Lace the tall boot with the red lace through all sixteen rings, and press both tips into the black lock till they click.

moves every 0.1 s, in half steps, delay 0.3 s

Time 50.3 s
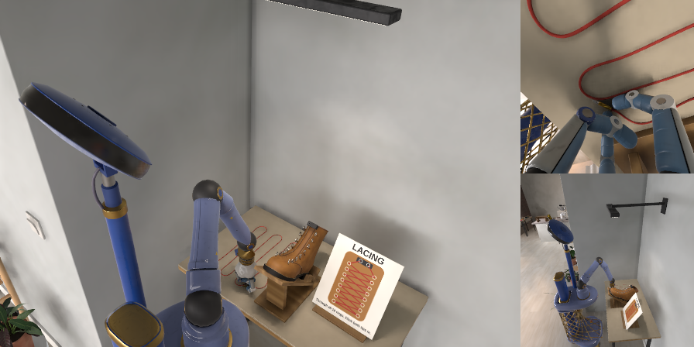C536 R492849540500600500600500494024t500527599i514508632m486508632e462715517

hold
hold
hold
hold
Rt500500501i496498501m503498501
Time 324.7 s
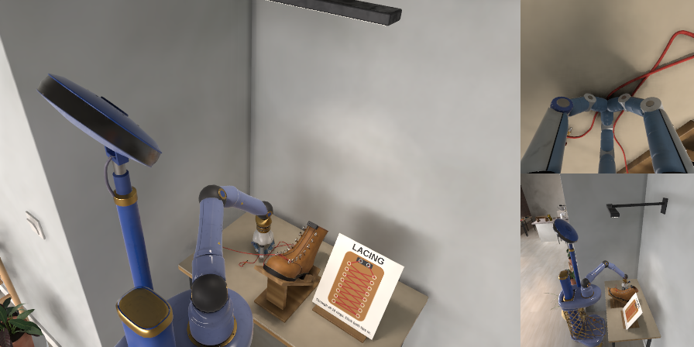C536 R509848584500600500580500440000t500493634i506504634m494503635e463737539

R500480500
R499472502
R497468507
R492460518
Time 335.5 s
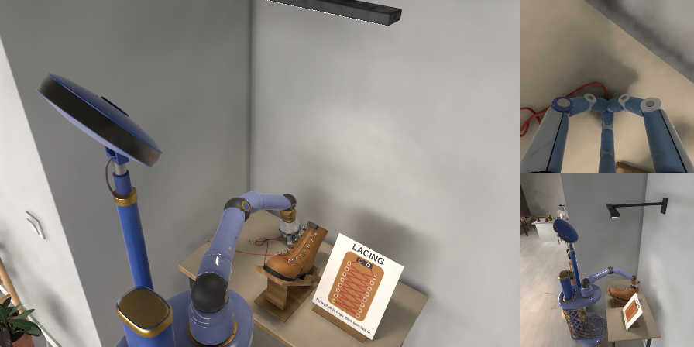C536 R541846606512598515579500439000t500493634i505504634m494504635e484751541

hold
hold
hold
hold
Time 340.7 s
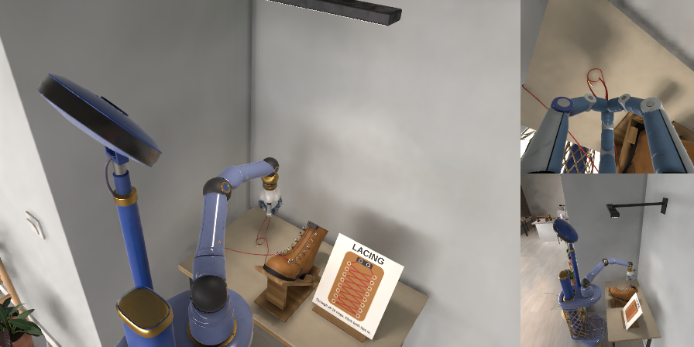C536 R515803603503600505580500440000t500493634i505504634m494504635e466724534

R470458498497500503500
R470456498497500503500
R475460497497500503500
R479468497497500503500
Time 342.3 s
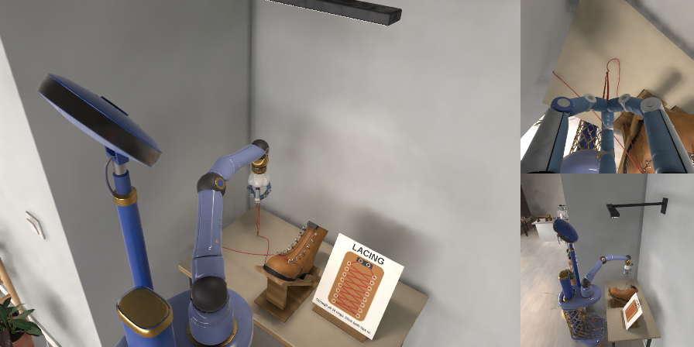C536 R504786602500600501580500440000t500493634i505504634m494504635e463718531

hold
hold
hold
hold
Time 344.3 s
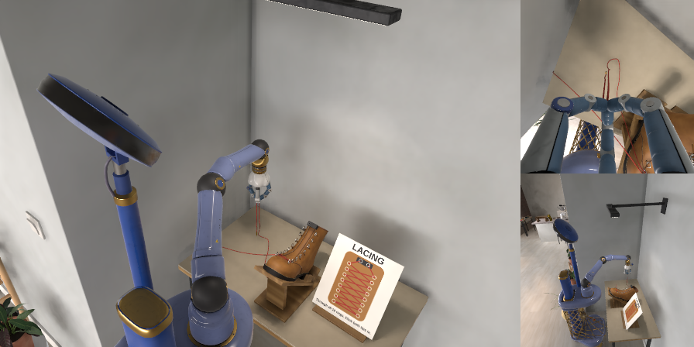C536 R504786602500600501580500440000t500493634i505504634m494504635e463718531

hold
hold
hold
hold
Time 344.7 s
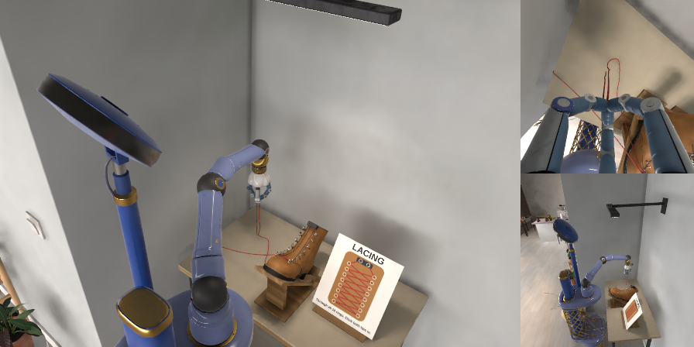C536 R504786602500600501580500440000t500493634i505504634m494504635e463718531

hold
hold
hold
hold
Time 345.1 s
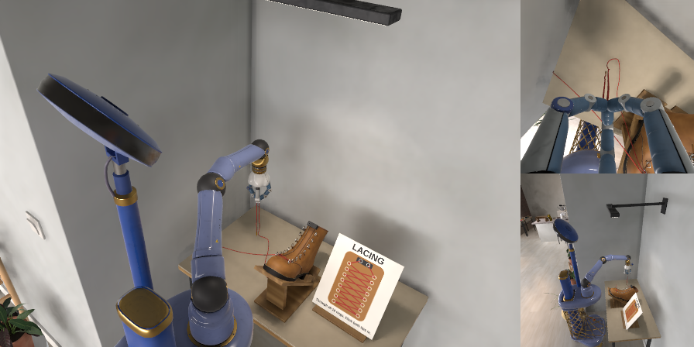C536 R504786602500600501580500440000t500493634i505504634m494504635e463718531

hold
hold
hold
hold
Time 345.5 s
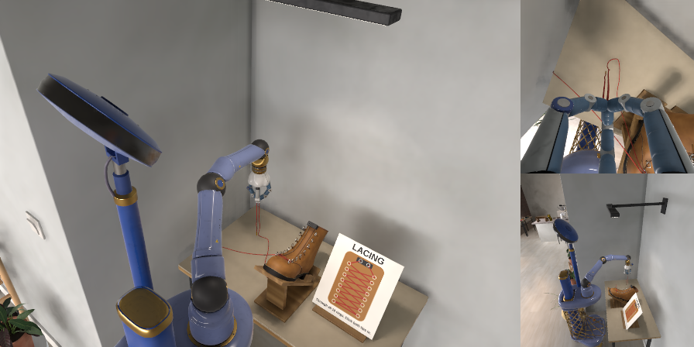C536 R504786602500600501580500440000t500493634i505504634m494504635e463718531

hold
hold
hold
hold
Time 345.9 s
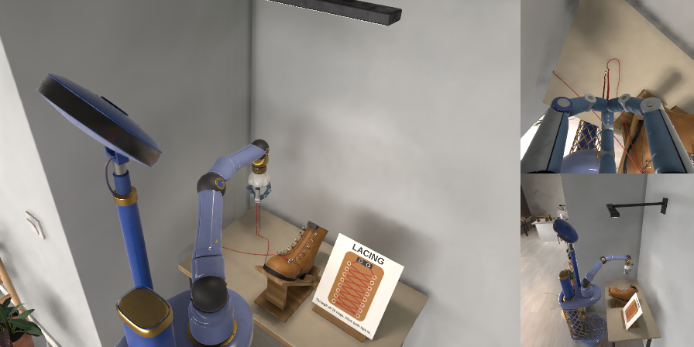C536 R504786602500600501580500440000t500493634i505504634m494504635e463718531

hold
hold
hold
hold
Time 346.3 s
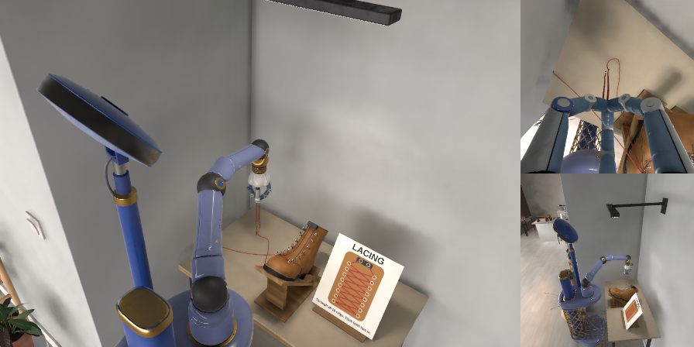C536 R504786602500600501580500440000t500493634i505504634m494504635e463718531

hold
R488502497
R476506496
R469510495
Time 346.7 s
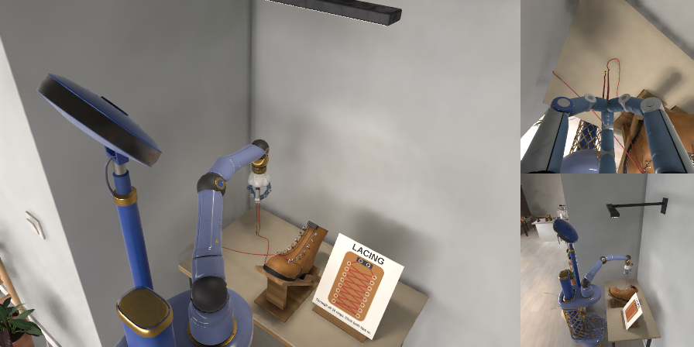C536 R504786602500600501580500440000t500493634i505504634m494504635e463718531

R470510498
R470510498
R469508495
R469508495
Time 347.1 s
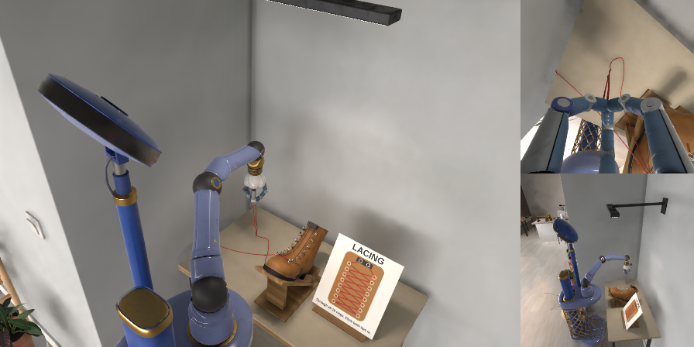C536 R498788601500600501580500440000t500493634i505504634m494504635e459717530

R471510496
R471510496
R471510496
R469508495
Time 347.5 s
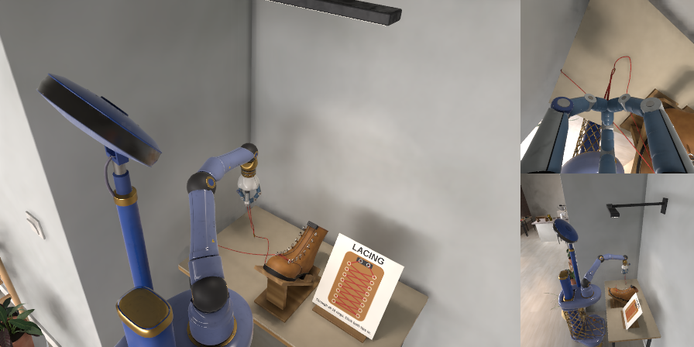C536 R491790600500600501580500440000t500493634i505504634m494504635e455716528

R470510498
R475510497e479504497
R479512497
R487510499
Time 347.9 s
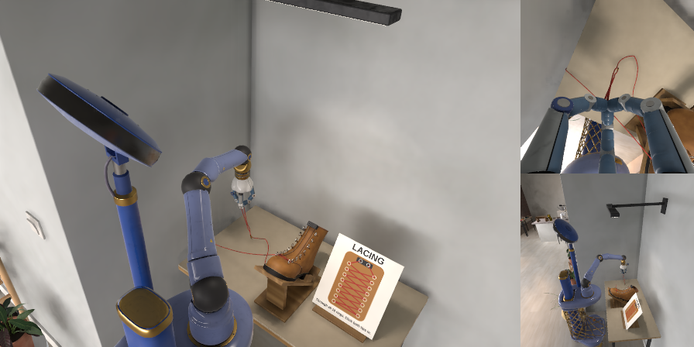C536 R485792600500600501580500440000t500493634i505504634m494504635e451715527

R496510500
R500512500
R503512499
R503510499
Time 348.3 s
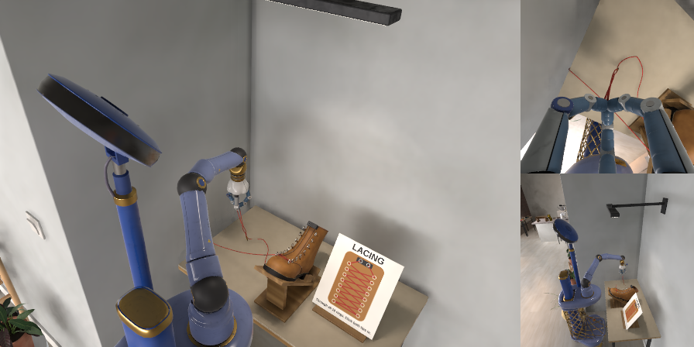C536 R482795600500600500580500440000t500493634i505504634m494504635e448716527

R504510500
R509508500
R513504501
R514502502501500498500
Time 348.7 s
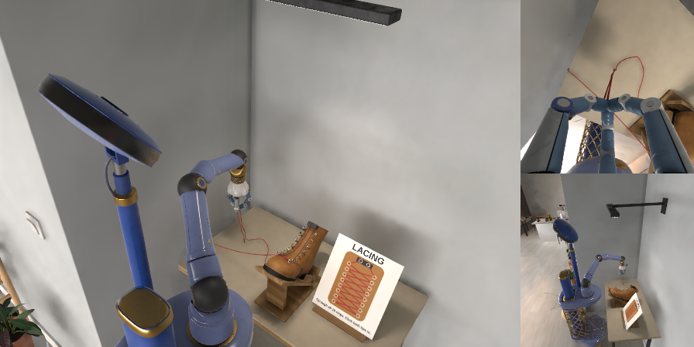C536 R483797600500600500580500440000t500493634i505504634m494504635e448717528

R515502500
R517500501503500499500
R517500501
R516502503
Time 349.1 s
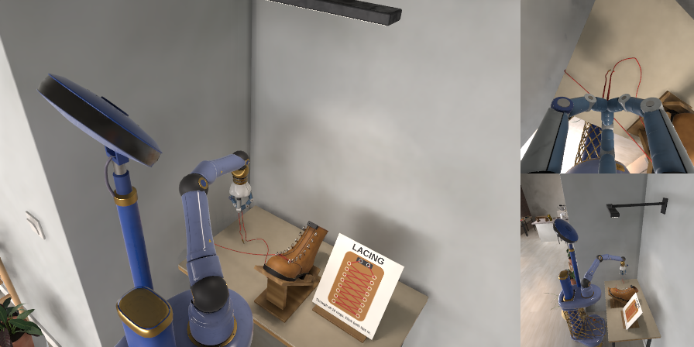C536 R485798600501600501580500440000t500493634i505504634m494504635e449717528

R516504503501500498500
R519504502
R523504502503500499500
R525504503503500499500
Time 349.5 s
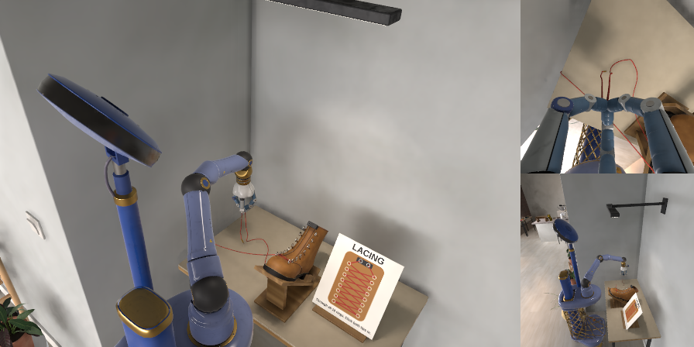C536 R489798600501600502580500440000t500493634i505504634m494504635e451718529

R523504504503500499500
R523506504503500497500
R523508502
R525508503
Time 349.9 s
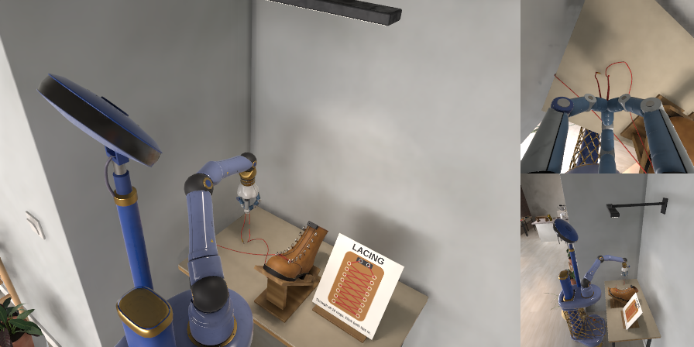C536 R494799601502600503580501440000t500493634i505504634m494504635e454718530

R523506504501500498500
R514504502
hold
hold
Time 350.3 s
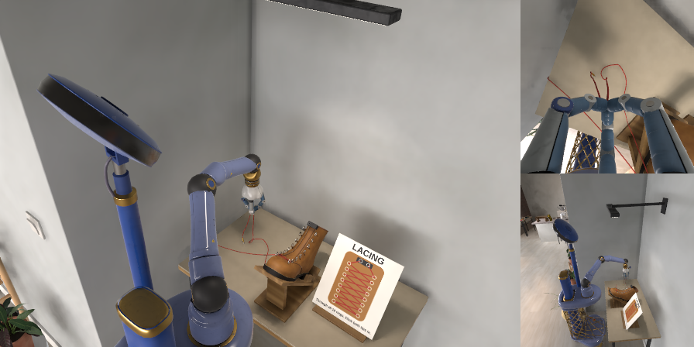C536 R499801602504600504580500440000t500493634i505504634m494504635e456720531

hold
R513504501
R527510503503500499500
R533516504
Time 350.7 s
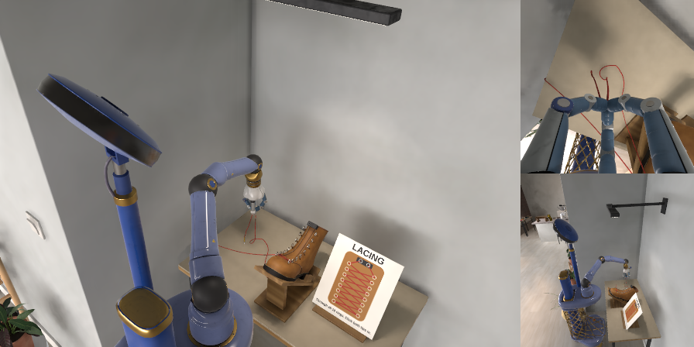C536 R500801602504600505580500440000t500493634i505504634m494504635e456720531

R534516502503500499500
R531516503503500497500
R531516503503500497500
R531518505
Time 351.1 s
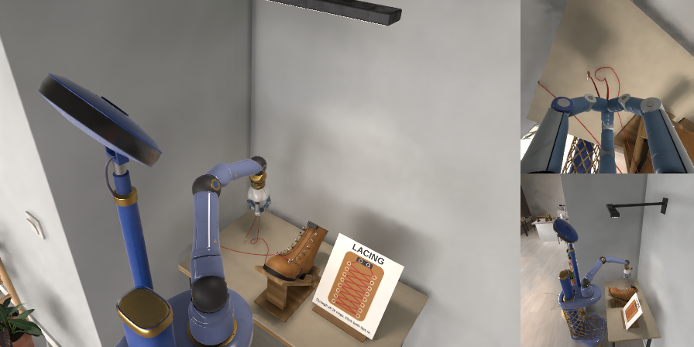C536 R506804603504600506580500440000t500493634i505504634m494504635e460722533

R531520505503500499500
R530524502503500497500
R528522502
R525524503
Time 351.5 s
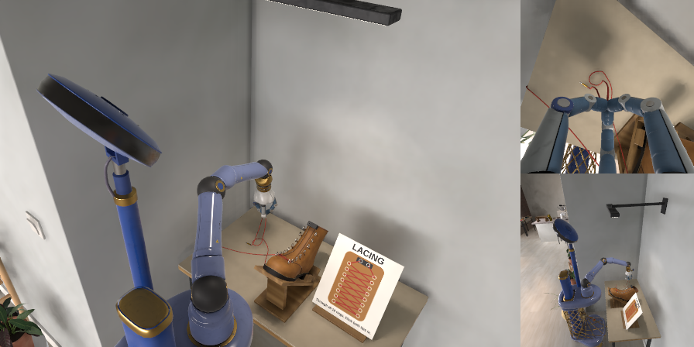C536 R513809604506600508580500440000t500493634i505504634m494504635e464725535

R525526503503500499500
R525524503
R525524503503500499500
R525526503
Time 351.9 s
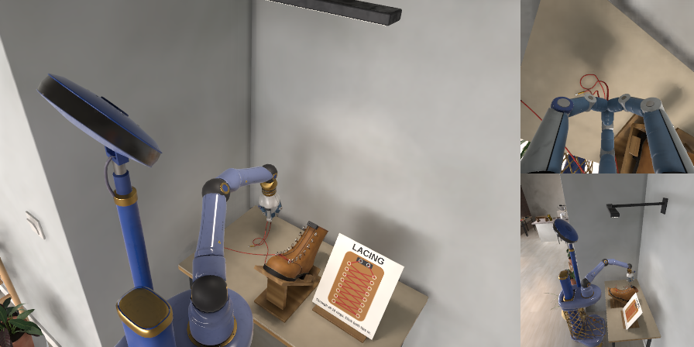C536 R518813604507599509580500440000t500493634i505504634m494504635e467728536

R523528504502500496500e508524510
R521530503e507524510
R519530502503500499500e512520508
R520530500
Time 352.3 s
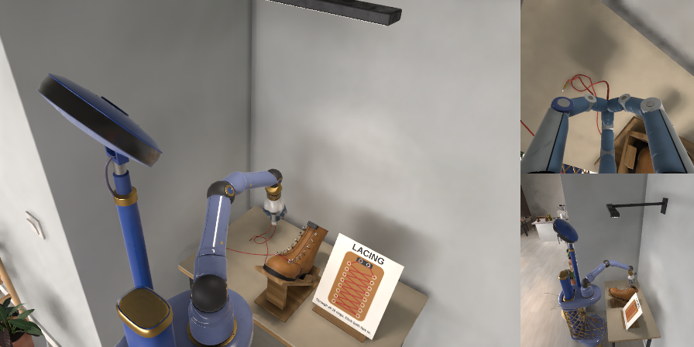C536 R524819605508599510580500440000t500493634i505504634m494504635e471732538

R517530501503500499500
R516532503
R517532501
R515530500
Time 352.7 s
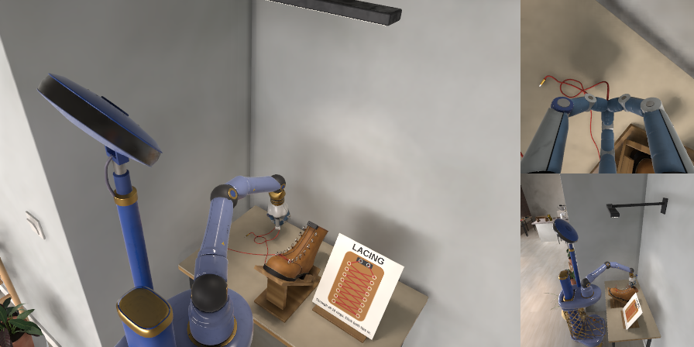C536 R528827606509599511580500440000t500493634i505504634m494504635e473737539

R513528501503498499500
R510526502
R508526501501500498500
R508524501
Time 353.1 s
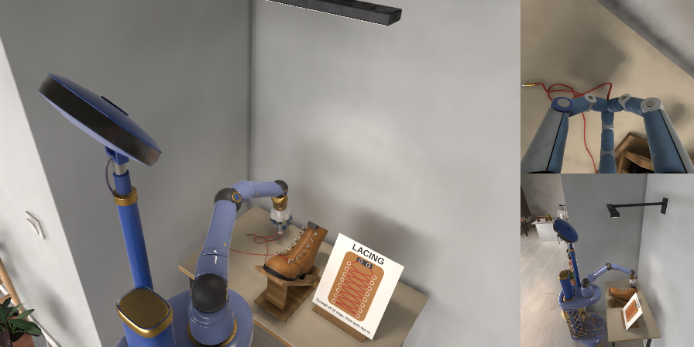C536 R531833606509599512580500441000t500493634i505504634m494504635e476741540

R507524499
R507524499
R506524501
R504520502
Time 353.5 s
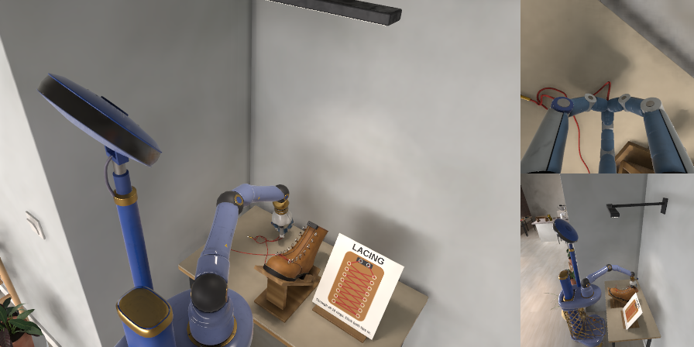C536 R533839606510599512580499440000t500493634i505504634m494504635e478745541

R502516501
R502514501
R503516499
R501516498
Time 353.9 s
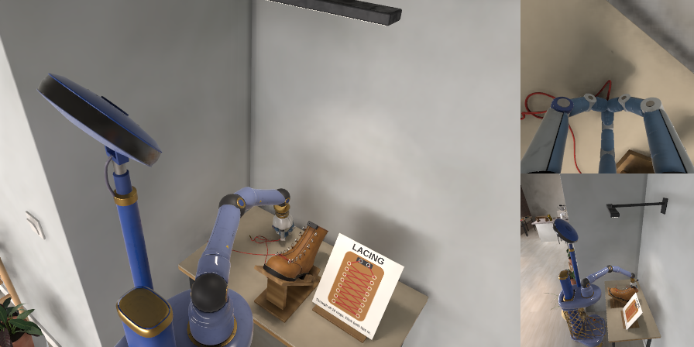C536 R533843606510599512580500440000t500493634i505504634m494504635e480748541

R500514500
R500508500
hold
hold
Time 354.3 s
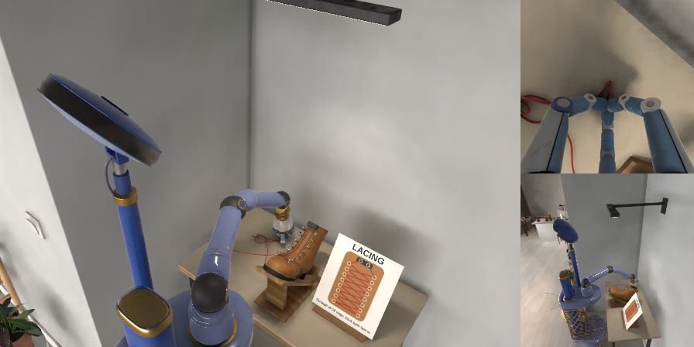C536 R534846606510599512580500440000t500493634i505504634m494504635e480751542

hold
hold
hold
hold
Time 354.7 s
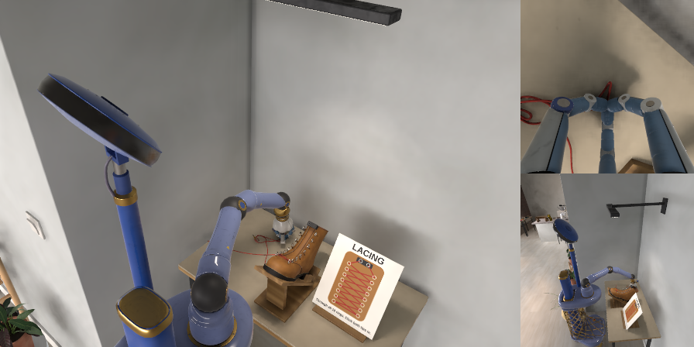C536 R534846606510599512580500440000t500493634i505504634m494504635e480751542

hold
hold
hold
hold
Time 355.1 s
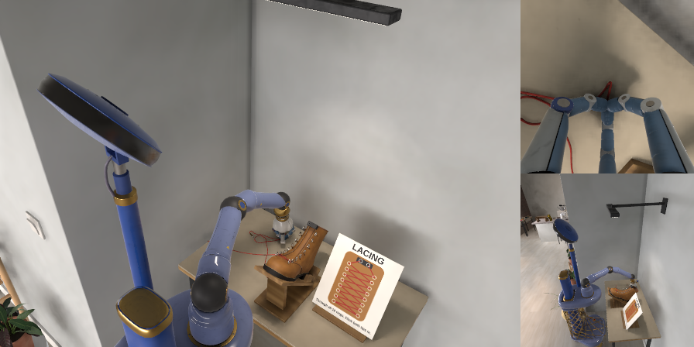C536 R534846606510599512580500440000t500493634i505504634m494504635e480751541

hold
hold
hold
hold
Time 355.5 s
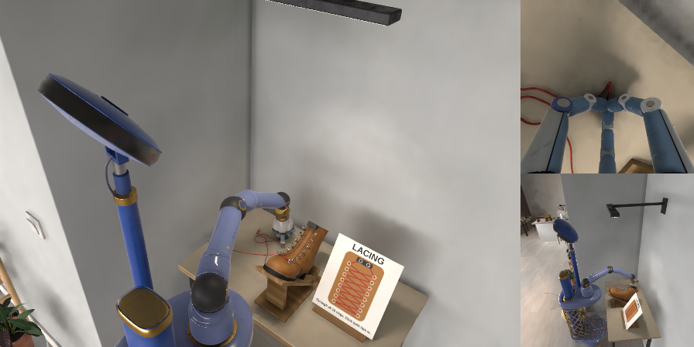C536 R534846606510599512580500440000t500493634i505504634m494504635e480751541

hold
hold
hold
hold
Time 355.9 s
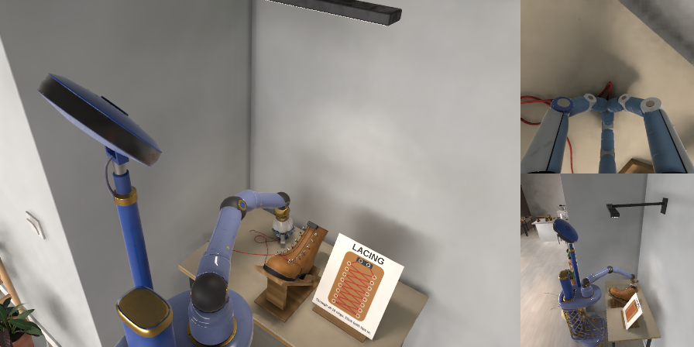C536 R534846606510599512580500440000t500493634i505504634m494504635e480751541

hold
hold
hold
hold
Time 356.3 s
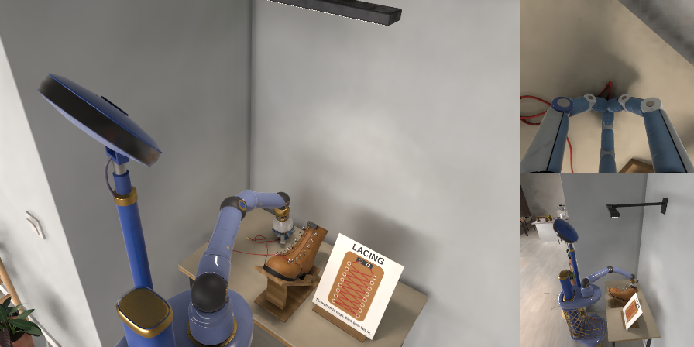C536 R534846606510599512580500440000t500493634i505504634m494504635e480751542

hold
hold
hold
hold
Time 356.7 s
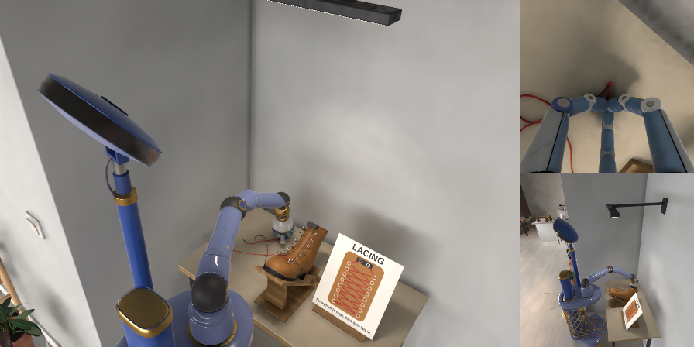C536 R534846606510599512580500440000t500493634i505504634m494504635e480751542

hold
hold
hold
hold
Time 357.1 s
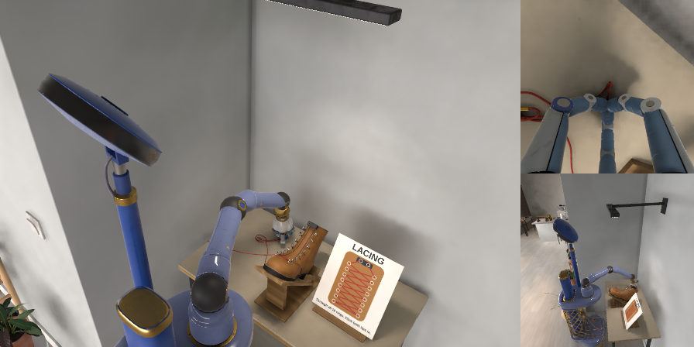C536 R534846606510599512580500440000t500493634i505504634m494504635e480751541

hold
hold
hold
hold
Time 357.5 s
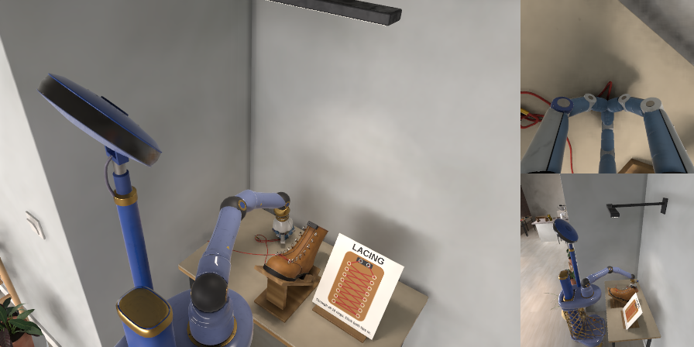C536 R534846606510599512580500440000t500493634i505504634m494504635e480751541

hold
hold
hold
hold
hold
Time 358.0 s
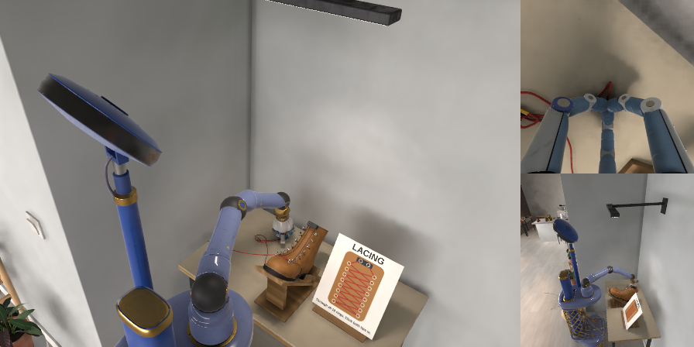C536 R534846606510599512580500440000t500493634i505504634m494504635e480751542

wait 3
R500504500
R500508500
R500508500
R501506498
R501504498
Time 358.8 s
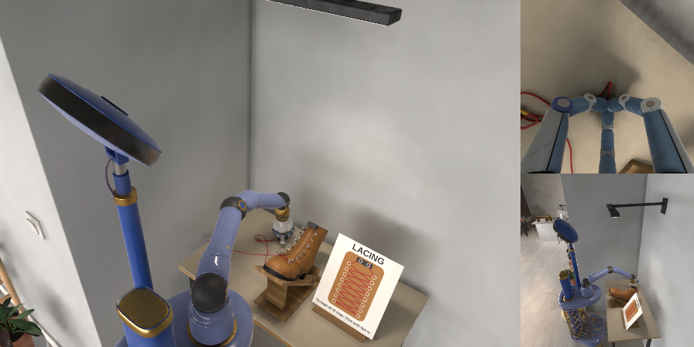C536 R534847606510599512580500440000t500493634i505504634m494504635e481751542

hold
hold
hold
Rt500502496i498498496m503497495
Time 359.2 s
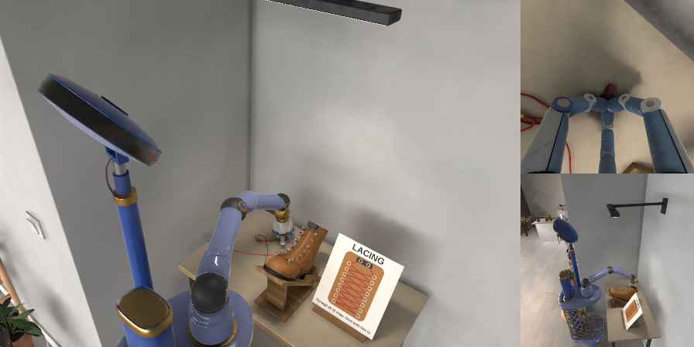C536 R534848606510599512580500440000t500493634i505504634m494504635e481752542

Rt500495498i504501498m496501497
Rt500490500i509504499m492504498
Rt500490500i509505500m491505499
Rt500494500
Ri503502500
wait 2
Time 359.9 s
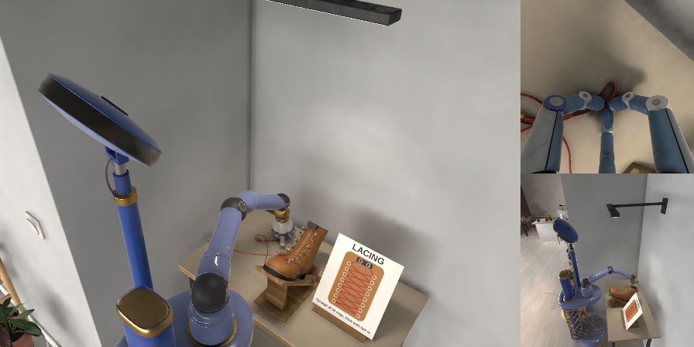C536 R534848606510599512580500440015t500484633i513507633m487507632e481752542

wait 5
R500488500
R500474500
R500468500
R497468501500496500500
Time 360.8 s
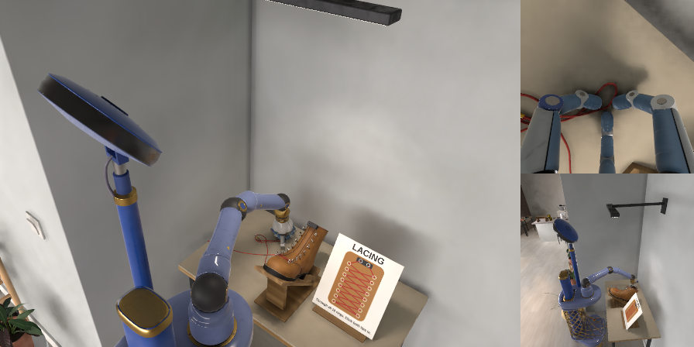C536 R534848606510599512580500440018t500483633i515509633m485509632e481751542

R491476500497478501500
R486484502496456500500
R480490504492434499500e503494497
R476492505489420500500e509502500
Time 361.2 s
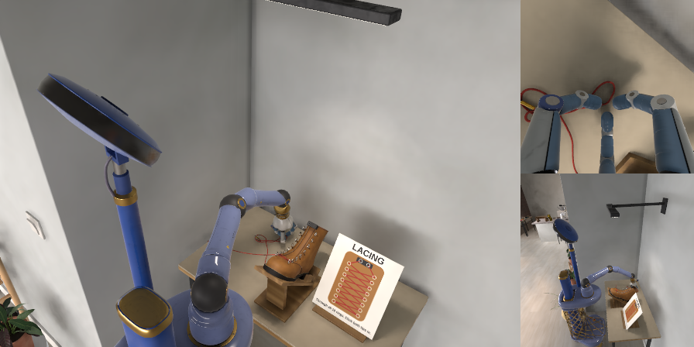C536 R533841606509599513582500443018t500483633i515509633m485509632e480747541

R472492505488412501500e512504499
R472492505490410502500
R472494505489410500500
R472494505489410500500
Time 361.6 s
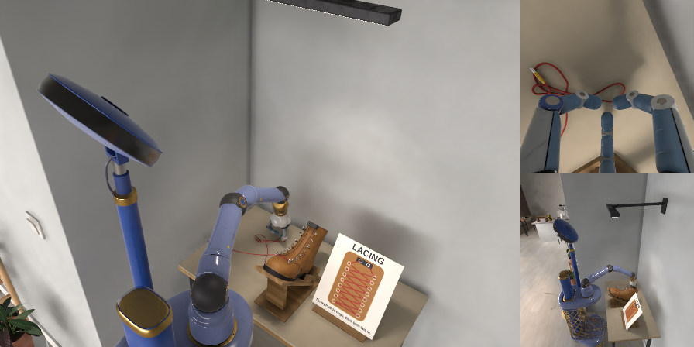C536 R529839607504599510599497490018t500483633i515509633m485509632e481746541

R469496506489410500500
R469498506491410500500
R470500504493412501500
R470502504497410501500
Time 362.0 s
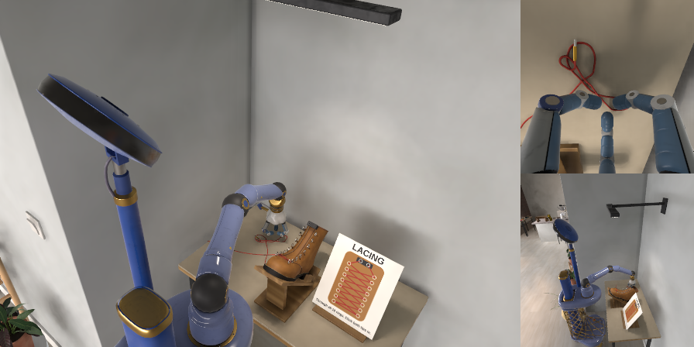C536 R522838608500600503579498562018t500483633i515509633m485509632e483747540

R470504504499410502500
R470504504500410500500e486494502
R470506504500410500500
R467506505500410500500
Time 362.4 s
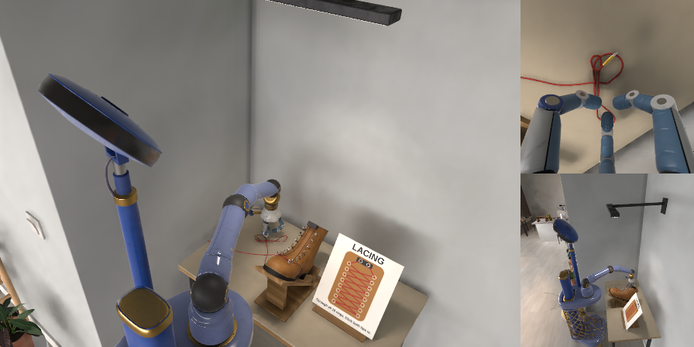C536 R516838609500600500532500595018t500483633i515509633m485509632e483747541

R470506504499410502500
R472508503499414502500
R477506503500434500500
R484504502500454500500
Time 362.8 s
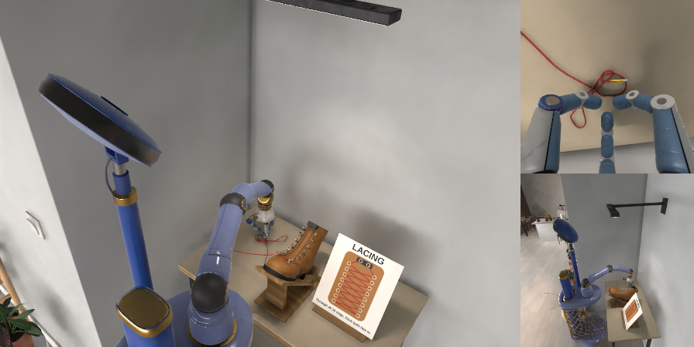C536 R509839610500600500466500594018t500483633i515509633m485509632e480746541

R493502501500476500500
R498500499
hold
hold
